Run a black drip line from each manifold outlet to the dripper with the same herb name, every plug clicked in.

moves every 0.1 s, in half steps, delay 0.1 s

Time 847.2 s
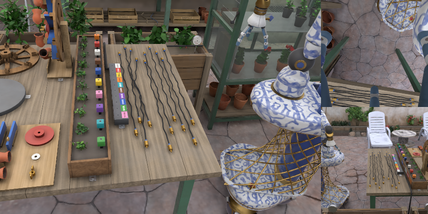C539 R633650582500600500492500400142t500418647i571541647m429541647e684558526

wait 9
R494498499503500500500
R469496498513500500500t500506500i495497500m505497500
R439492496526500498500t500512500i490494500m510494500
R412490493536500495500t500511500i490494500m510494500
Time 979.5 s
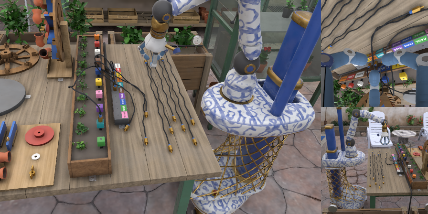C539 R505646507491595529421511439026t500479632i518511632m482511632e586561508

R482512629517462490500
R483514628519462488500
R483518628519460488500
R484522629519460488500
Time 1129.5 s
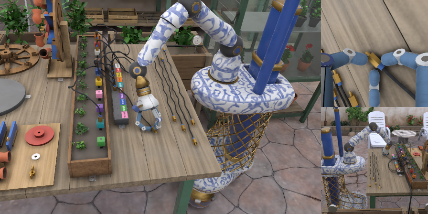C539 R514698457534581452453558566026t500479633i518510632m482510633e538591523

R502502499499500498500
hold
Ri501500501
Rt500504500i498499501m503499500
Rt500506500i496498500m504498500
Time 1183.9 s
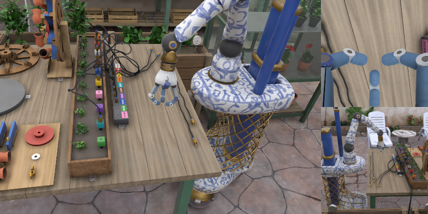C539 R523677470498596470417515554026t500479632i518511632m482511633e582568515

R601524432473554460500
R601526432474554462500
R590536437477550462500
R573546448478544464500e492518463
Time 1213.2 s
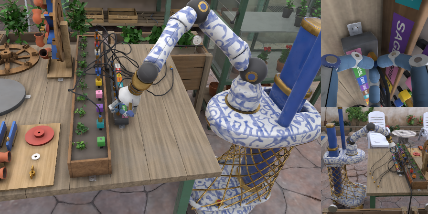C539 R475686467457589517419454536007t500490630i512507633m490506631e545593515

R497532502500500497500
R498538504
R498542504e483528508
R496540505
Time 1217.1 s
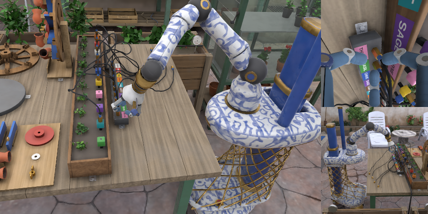C539 R480682466457589517419454536027t500478633i519511633m481511633e547592516

R549450478505494496500
R562444479511486494500
R577434490517478492500
R591426502522470489500
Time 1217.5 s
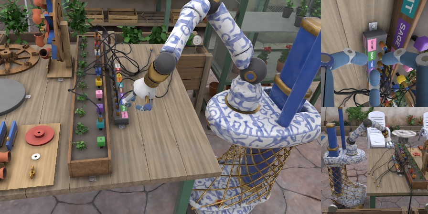C539 R492671462458589518416454528026t500479633i519510633m482511633e554583515

R598424517527464482500
R595430534530458480500
R576444568530454477500e571478552
R551460602532454476500e554504579
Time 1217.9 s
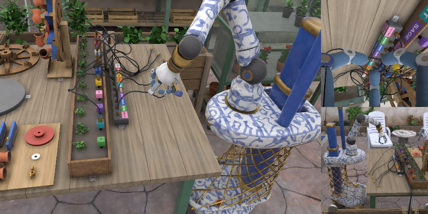C539 R512654468461589524408462492026t500479633i519510633m482511633e572571518

R521480622531456474500e539524588
R503496628526460475500e530536587
R494502632525462476500e532538583
R494502635525462476500e536538575
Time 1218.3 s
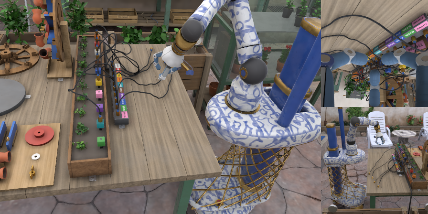C539 R516651494467589531412483456026t500479633i519510633m482511633e582576537

R492502633526462478500e539538566
R492502633524462479500e542536559
R492502633524462479500e544534552
R494504632526460478500e542534543
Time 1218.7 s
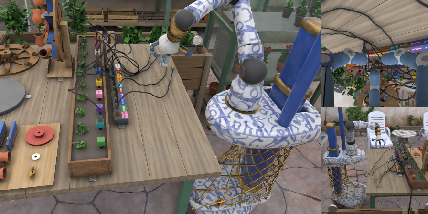C539 R514651524472588538427506431026t500479633i519510633m482511633e591584552

R497510632526460478500e543534538
R501518632525460476500e544532535
R510534627524460475500e542534533
R520552620524460475500e543536530
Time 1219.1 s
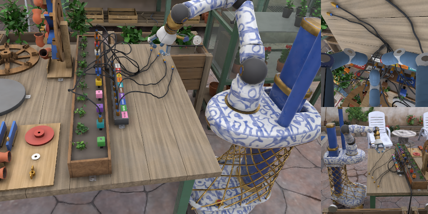C539 R514654552474586545455530416026t500479633i519510633m482511633e600592561

R528566611522462473500e540536527
R534576605521464472500e536536525
R536580601520464470500e534536522
R536582595518464471500e533536520
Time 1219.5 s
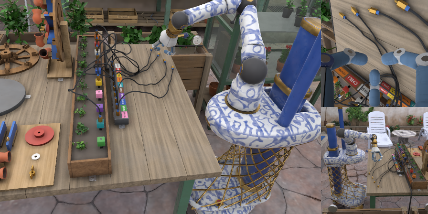C539 R520669576478583551488550414026t500479633i519510633m482511633e609600568

R531584584518466474500
R524584572516470478500
R513576550511478482500
R504564529508484487500
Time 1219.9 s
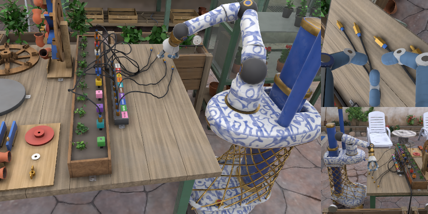C539 R525686593480581556517559421026t500479633i519510633m482511633e613607572

R498538511
R500514503502498499500
hold
R500500500
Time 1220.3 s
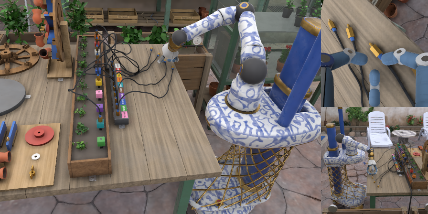C539 R525693596481580557524560424026t500479633i519510633m482511633e611611574

R501500502500502500500
R500508510499508498500e492514506
R499518516499514498500
R499526516499514498500
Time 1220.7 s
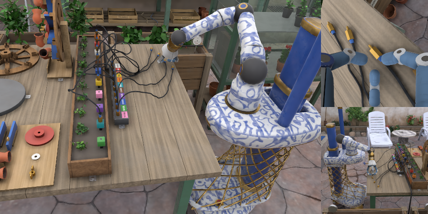C539 R525694597484580557521560423026t500479633i519510633m482511633e610612574

R500526513499510498500
R499516508
R500506503500502500500
Rm499500500
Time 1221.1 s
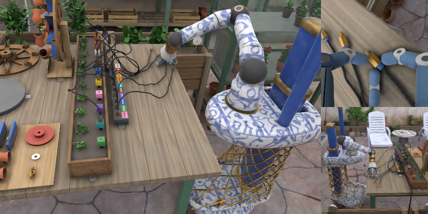C539 R525699599488581557517559421026t500479633i518510633m482510633e607616575

hold
Rt500503500i497499500m502499500
R501500502t500505500i495498500m504498500
Rt500505500
Rt500504500i495498500m505498500
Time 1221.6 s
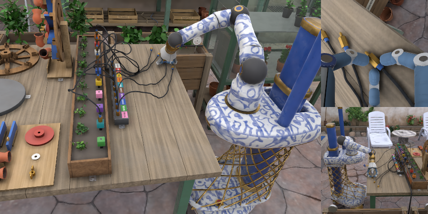C539 R525699599488581557517559421019t500483633i515508633m484509633e607616575

Rt500504500i495498500m504498500
Rt500504500i498499500m502499500
Rt500500499i499499499m501499499
Rt500502498i495497496m505497496
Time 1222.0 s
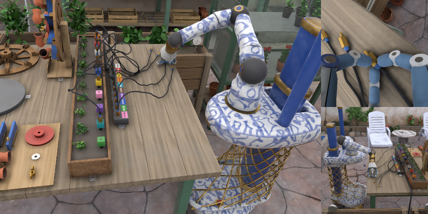C539 R525699599488581558517559421012t500487633i512507633m487507633e607616575

hold
Rt500503498i494497496m507497496
Ri493497496m508497495
R499502498t500503499
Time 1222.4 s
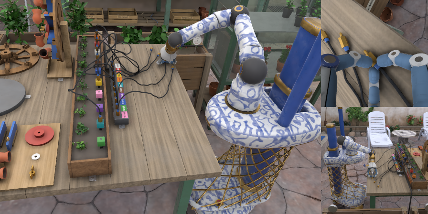C539 R525699600488581558517559421011t500488631i512506633m487506633e607616575

Rt500503499i491497495m509496494
Ri490496494m510496493
R500500500t500503499i489496493m511496493
R500494500t500504499i489496492m512495492
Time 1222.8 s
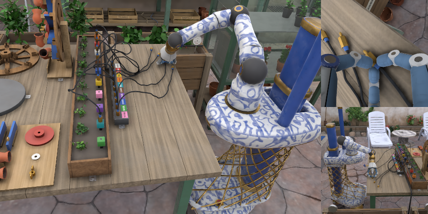C539 R525699599488581558517559421010t500488631i512506633m487506633e607616575

R500486500t500504499i488496491m512495491
R500478500i487496491m513495491
R500472500497500500500
R500464503485500496500t500505496i489494492m510495493
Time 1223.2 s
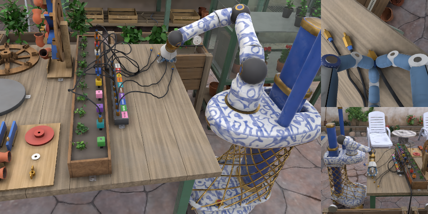C539 R525695599488581557517559421007t500490631i510505632m490505631e607614575

R499456506470500493500
R498452504462500493500t500505497e512496499
R498454504465500494500e504504502
R500472503478500497500
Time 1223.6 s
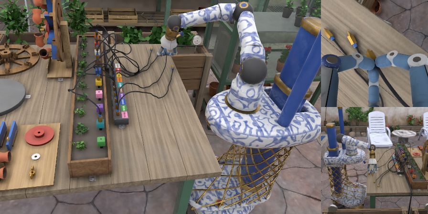C539 R525686599492592538519539410005t500492629i510504632m490504632e610611574

Rm511496493
R500498500
hold
hold
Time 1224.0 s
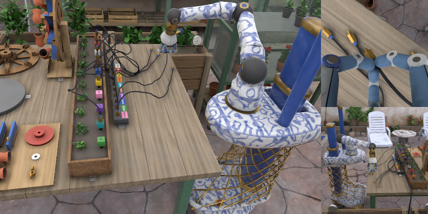C539 R525684599493595532520533408004t500492629i510504632m490504632e610611574

hold
hold
hold
hold
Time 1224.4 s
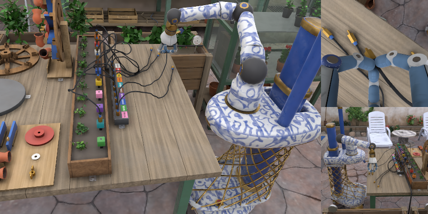C539 R525684599493594532520533408004t500492629i510504632m490504632e610611574

hold
R500518497511500502500
R501536494521500502500
R501542492525500504500
R501542492526500505500
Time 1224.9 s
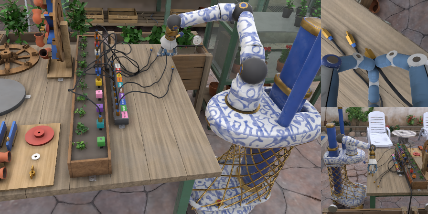C539 R525689599492591542519542412004t500492629i510504632m490504632e609611574

R502542493525500506500
R502538493522500506500
R501522494514500502500
hold
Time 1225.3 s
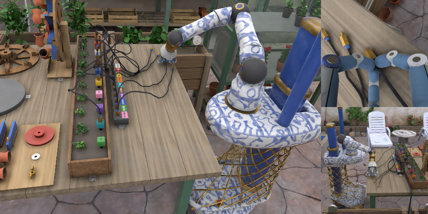C539 R526697598488581557517558420004t500492629i510504632m490504632e607612574

hold
hold
hold
hold
R500500500t500502500i490496493m509496493
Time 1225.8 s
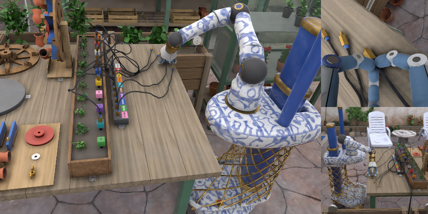C539 R526697598489581558517559421004t500492628i510504632m490504632e606613574

Rt500497502i496500497m503500497
Rt500490504i504504500m495504500
Rt500487504i508506500m491506500
Ri509507501m491506501
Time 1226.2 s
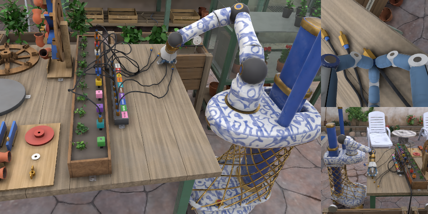C539 R526698598489581558517559421011t500486631i511506632m489506631e606613574

Ri506504501m495503501
Ri502501501
hold
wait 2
R500496497
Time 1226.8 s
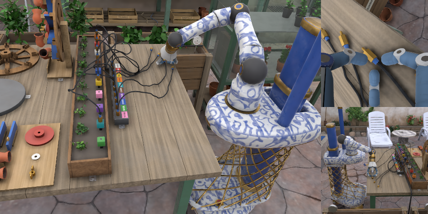C539 R526697598489581558517559421026t500479633i518510633m482510632e606613574

R501490494
R503486490500500503500
R503486490
R502488493500498500500
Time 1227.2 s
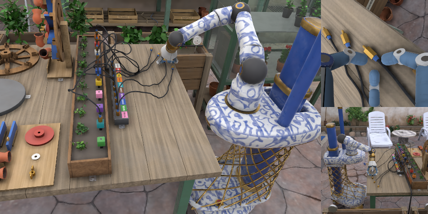C539 R526695596488581558516559421026t500479633i518510633m482510632e607611574

R502494496
hold
hold
R494508515500502500500e496516505
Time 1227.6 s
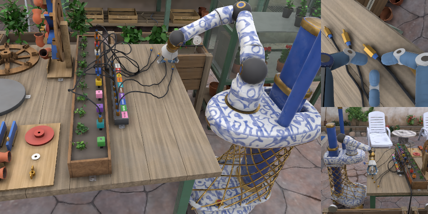C539 R526694596487581557517559421026t500479633i518510633m482510632e607610573

R489516528
R492522526500502500500
R496522515
R498514507
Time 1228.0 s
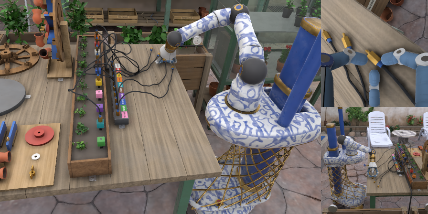C539 R525698600488581557516559421026t500479633i518510633m482510632e606614574

hold
Ri500501500
hold
Rt500503500i497500500m502500501
R500502503t500505500i495499500m504498500
R500500503t500505500
Rt500504500i495498500m505498500
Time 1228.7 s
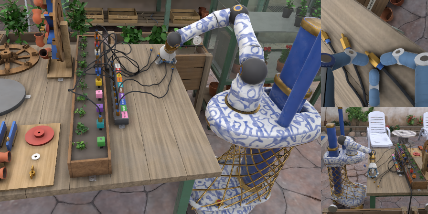C539 R524699601488581557516559421021t500482633i516509633m483509633e606615575

Rt500504500i496498500m504498500
R499502498t500504500i498499500m502499500
Rt500500499
Rt500502498i495497497m505498497
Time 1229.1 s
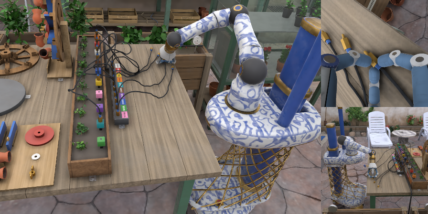C539 R524699601488581558516559421013t500486633i513507633m487507633e606615575

R500502500i495497496
R501494502t500503499i495498497m505498497
R501486504m505497497
R499478506t500502499i494498496m506497496
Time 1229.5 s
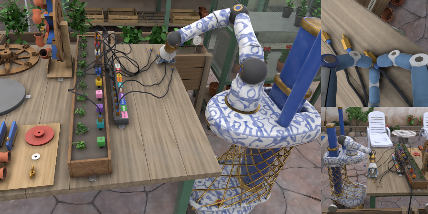C539 R525698601488581558516559421010t500488631i512506632m488506632e606615575

R498472507497500500500t500502499i493497496m507497496
R497464510485500496500i493497495m507497495
R498456514470502493500t500503499i492497495m508496495
R498450517462500493500t500503498i491496494m509496494e506500501
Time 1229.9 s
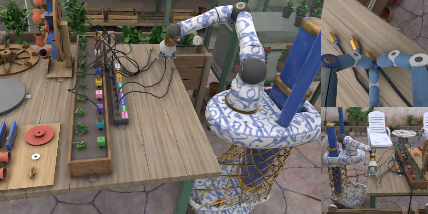C539 R524691603490586551517552416010t500488631i512506632m488506632e607611574

R496454515464500495500t500504498i490496493m509496493e501508504
R498474507478500497500m510495492
R498492501t500504498i489495492m511495492
hold
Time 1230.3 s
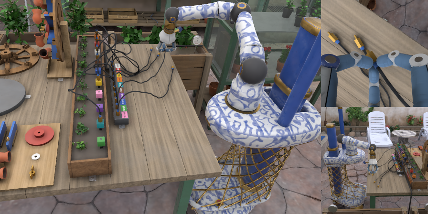C539 R524684605494595531519532407009t500489631i512506632m488506632e607612574

hold
hold
hold
hold
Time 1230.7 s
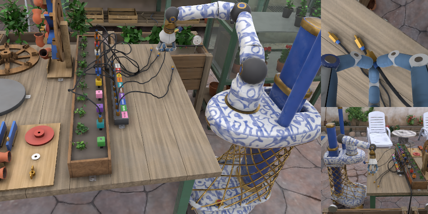C539 R524684605494595532519532407009t500489631i512506632m488506632e607612574

hold
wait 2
Ri488496491m512495491
hold
hold
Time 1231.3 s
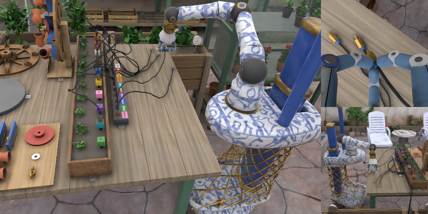C539 R524684605494595532519533407009t500489631i512506632m488506632e607612574

hold
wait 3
R499474478488514501500
R499448456477528502500
R498434441470538503500
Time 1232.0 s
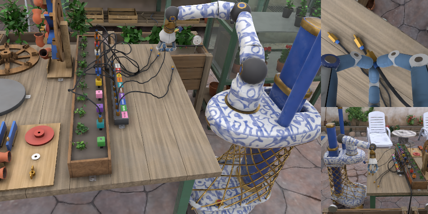C539 R524682603494596529514529406009t500489631i512506632m488506632e607611573

R499426436465544504500t500503499m513496490
R500424430464546505500
R500426423465550506500
R499436416469554506500
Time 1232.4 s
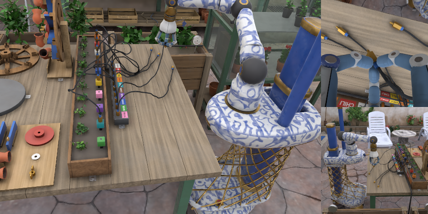C539 R524667589497600507484506402009t500489631i512506632m488506632e606605571

R500446407475558506500e522472483
R503458398480562507500i487496491
R504468392485566506500m511495491
R503476388492570506500
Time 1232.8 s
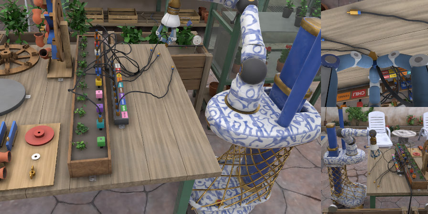C539 R524655568491599491444488418009t500488632i511507632m489507632e611598566

R504482385494570505500
R502484383494570505500m511496492e519430436
R502484383495570506500e511430424
R502484383496570505500e506428411
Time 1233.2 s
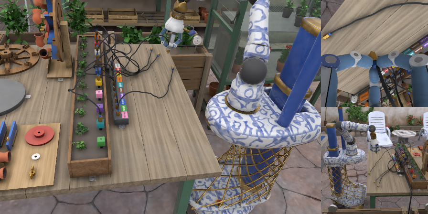C539 R525650544482598495411482458009t500488632i511507632m489506632e617582554

R502486383496568505500
R501488384494566505500
R498488384494564505500e485452404
R495490384495556504500e478462411
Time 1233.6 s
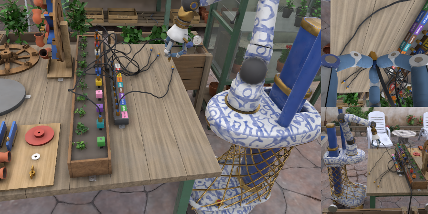C539 R525647519478597504403478507009t500488632i511507632m489506632e617567532

R492494383497548502500e471472414
R491498384498542501500e465478416
R486502385498534501500
R484502385498530501500
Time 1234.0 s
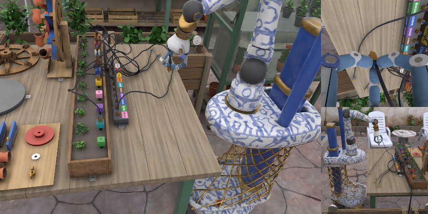C539 R524646494479597512413476543009t500488632i511507632m489506632e611560512

R482504386498526501500
R482504386498524501500
R481504384497526500500
R481504384497526500500t500507495i491494494m509494495
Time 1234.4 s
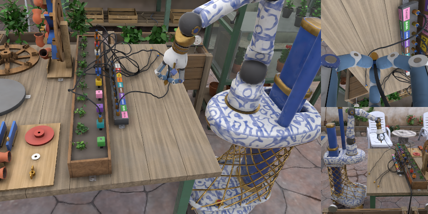C539 R521646469481597516424475560007t500488632i509506631m491506630e603559491

R479504386498524501500
R479504388498522501500e474532402
R476504391498520501500m508495494
R462504399498514501500
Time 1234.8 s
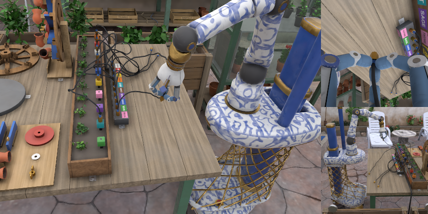C539 R517647444485597519437476574006t500487633i508506631m492505631e596564468

R447506410497504502500t500510494i491493494m509494494
R434508422498494504500
R425508436498486504500
R419508448498480504500
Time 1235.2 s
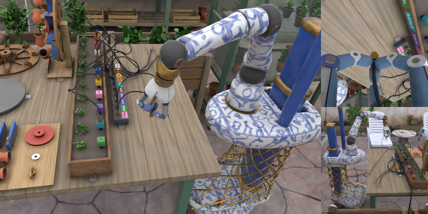C539 R507648424485597519440476576006t500487634i508506632m492505631e586575451

R415508456498476504500
R415512464498474504500
R415518474496476505500t500511492i490493492m510494492
R422526489498480504500
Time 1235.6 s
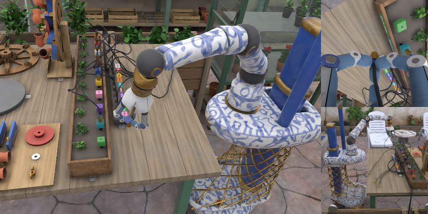C539 R489651413480597516429475566006t500487634i508506632m492505632e571589444

R428532501498482504500
R440534510498486504500
R454532515500490503500
R476518511498494501500
